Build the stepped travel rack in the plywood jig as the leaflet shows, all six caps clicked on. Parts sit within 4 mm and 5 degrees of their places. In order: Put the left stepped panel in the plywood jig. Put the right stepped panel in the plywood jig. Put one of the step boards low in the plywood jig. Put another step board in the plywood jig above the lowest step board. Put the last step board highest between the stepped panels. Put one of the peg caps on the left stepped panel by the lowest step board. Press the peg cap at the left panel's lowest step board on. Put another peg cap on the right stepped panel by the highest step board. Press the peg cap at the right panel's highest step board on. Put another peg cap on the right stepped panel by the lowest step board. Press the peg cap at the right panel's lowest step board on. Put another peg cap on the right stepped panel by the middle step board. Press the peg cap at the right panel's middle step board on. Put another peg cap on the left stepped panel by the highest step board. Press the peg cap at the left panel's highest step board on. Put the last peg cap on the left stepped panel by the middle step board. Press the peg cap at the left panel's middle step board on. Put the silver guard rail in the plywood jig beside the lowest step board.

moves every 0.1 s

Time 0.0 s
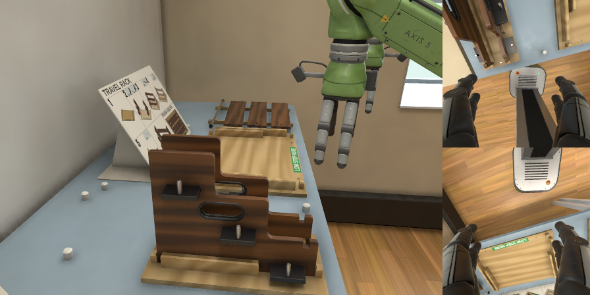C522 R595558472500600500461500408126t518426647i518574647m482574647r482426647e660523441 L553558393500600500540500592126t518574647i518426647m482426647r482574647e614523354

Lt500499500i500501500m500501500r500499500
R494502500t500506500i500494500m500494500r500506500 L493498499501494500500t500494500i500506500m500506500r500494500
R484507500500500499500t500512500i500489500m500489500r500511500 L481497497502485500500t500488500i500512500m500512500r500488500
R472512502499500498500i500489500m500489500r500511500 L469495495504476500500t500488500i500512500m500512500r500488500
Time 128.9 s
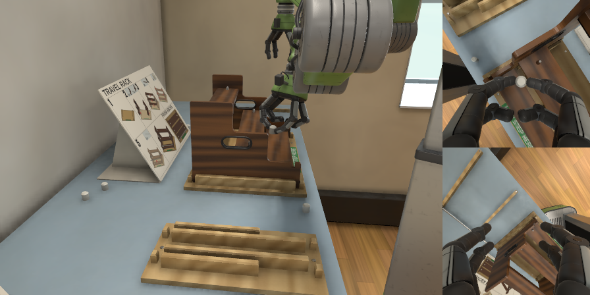C522 R556542572500600500566500425082t518451646i518549647m482549647r482451647e585504505 L540579463474592472423498564013t518522636i518493642m482489609r482511608e546525405

L524529488490500496500e505503511
L513528492494500496500e502507507
L504528495497500497500e500510504
L497527497
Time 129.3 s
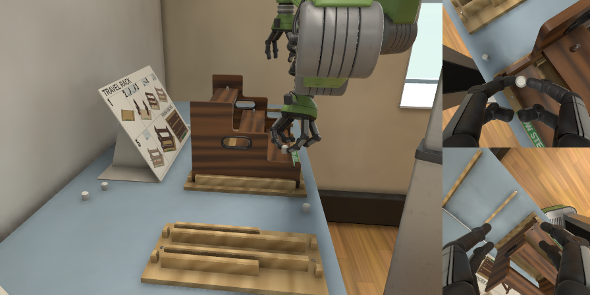C522 R556542573500600500566500425082t518451646i518549647m482549647r482451647e585504505 L547591460478589461424509564013t518522636i518493642m482489609r482511608e547528408

L494523499
L495514500
hold
hold
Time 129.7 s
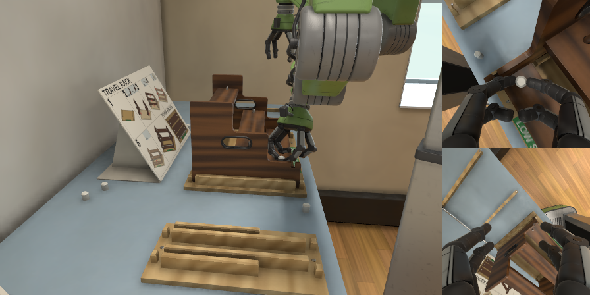C522 R556542572500600500566500425082t518451646i518549647m482549647r482451647e585504505 L545598460478590461424509564013t518522636i518493642m482489609r482511608e547532409

L500499498500500500500
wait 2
L500500499
hold
L500501499
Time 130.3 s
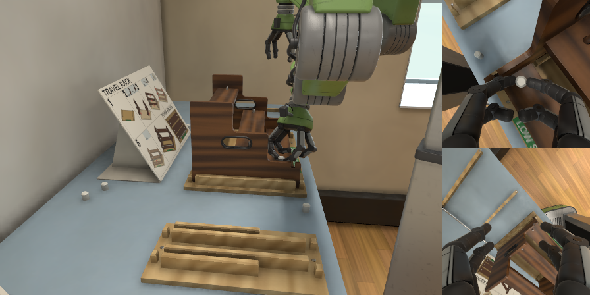C522 R556542572500600500566500425082t518451646i518549647m482549647r482451647e585504505 L545598460478589461424509564013t518522636i518493642m482489609r482511608e547532409

L499503499
L499505499
L499505499
L500506499
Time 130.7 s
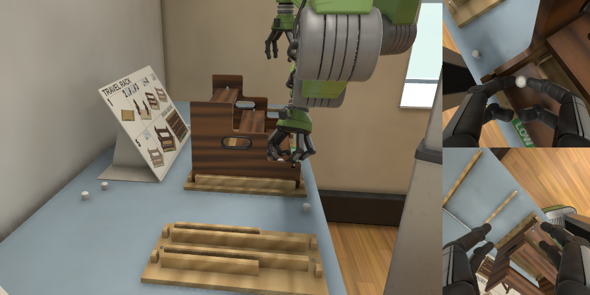C522 R556542572500600500566500425082t518451646i518549647m482549647r482451647e585504505 L545600460478589461423509564013t518522636i518493642m482489609r482511608e547533409

L500508499
L500507499
hold
hold
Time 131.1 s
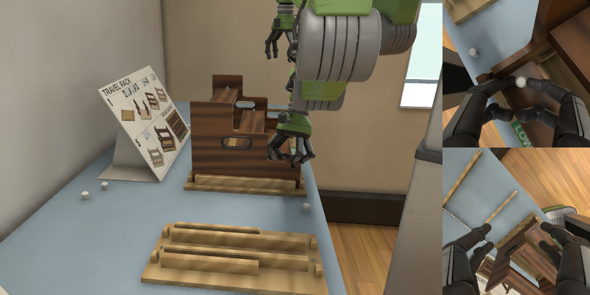C522 R556542573500600500566500425082t518451646i518549647m482549647r482451647e585504505 L545602460478589461423509564013t518522636i518493642m482489609r482511608e547535409

L500500499
hold
hold
hold
hold
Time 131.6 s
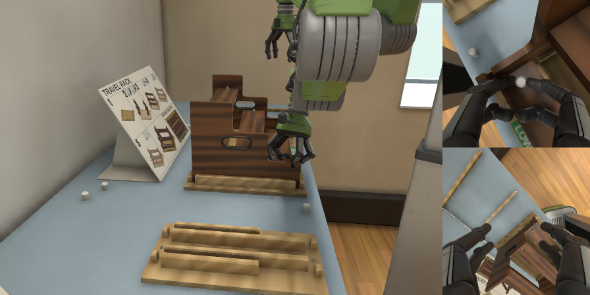C522 R556542572500600500566500425082t518451646i518549647m482549647r482451647e585504505 L545602460478589461424509564013t518522636i518493642m482489609r482511608e547535409

L500500498
hold
hold
hold
Lt500498501i500497499
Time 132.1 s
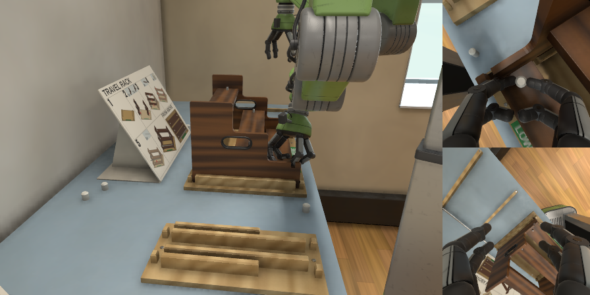C522 R556542572500600500566500425082t518451646i518549647m482549647r482451647e585504505 L545602460478589461424509564013t518522636i518493642m482489609r482511608e547535409

Lt500496501
Lt500495500i500497499
Lt500494499i500497499
Lt500495498i500497499
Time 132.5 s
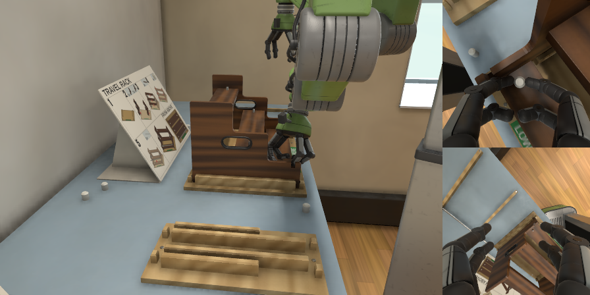C522 R556542573500600500566500425082t518451646i518549647m482549647r482451647e585504505 L544602460478589461424509564015t518520637i518489642m482489609r482511608e547535409

Lt500497498i500496500
Lt500500499i500494501
Lt500502499i500493502
Lt500504499i500492502
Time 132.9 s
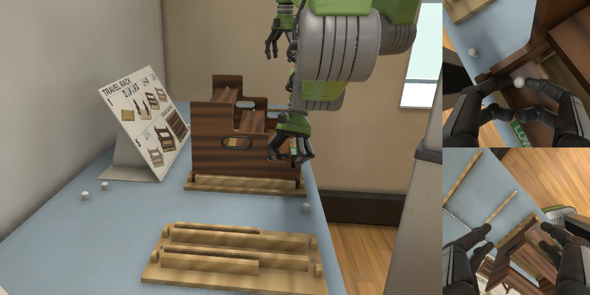C522 R556542573500600500566500425082t518451646i518549647m482549647r482451647e585504505 L544602460478589461424509564018t518520636i518486641m482489609r482511608e547535409

Lt500504499i500492502
Lt500502500i500492502
Lt500499501
L500498497i500492502
